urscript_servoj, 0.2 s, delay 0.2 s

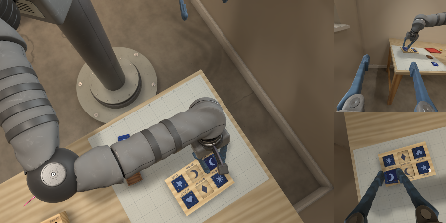R joints 82 53 -99 95 -150 92 71, 608 -394 57, 29 -32 -90, -74 -67 0, 38. L joints 19 55 -50 134 18 -25 -139, 462 53 165, 63 -75 -20, -77 -63 -3, 124. Camera 486 -453 868, -7 22 -97, 97 26 -1
servoj([1.4272, 0.9176, -1.7357, 1.6606, -2.6232, 1.6014, 1.2417]) # right
rq_move(177) # right
servoj([0.3348, 0.9563, -0.8807, 2.3375, 0.3208, -0.4344, -2.4183]) # left
rq_move(0) # left

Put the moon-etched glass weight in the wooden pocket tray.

servoj([1.4142, 1.0987, -1.7714, 1.7846, -2.6119, 1.4625, 1.1822]) # right
rq_move(185) # right
servoj([0.3332, 0.9547, -0.8795, 2.3378, 0.3196, -0.4372, -2.4172]) # left
